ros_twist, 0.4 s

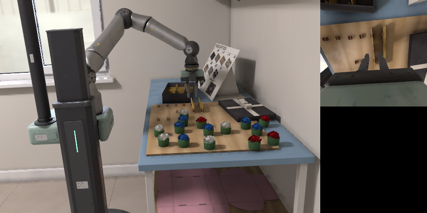R 182 -491 79, 0 0 -100, -1 -100 0, 26. Camera -1297 -344 475, 96 1 -29, -1 -100 -6

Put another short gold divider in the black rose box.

twist: {linear: {x: -0.002, y: 0.000, z: -0.099}, angular: {x: 0.00, y: -0.02, z: 0.02}}
gripper: {position: 0.026}
